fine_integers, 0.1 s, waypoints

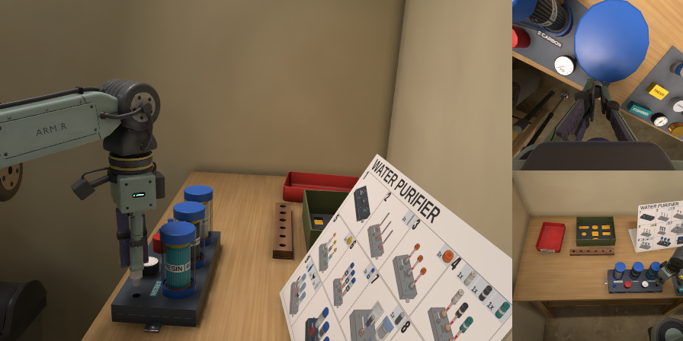R 491 -158 101, 0 0 -100, 26 -96 0, 8. Base. Camera 530 -863 459, 20 94 -29, 98 -20 4
49106,-15832,10107,-31098,-4179,-46,837,0,0,0

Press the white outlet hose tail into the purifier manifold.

49107,-15826,9893,-31178,-4195,10,0,10,3,2
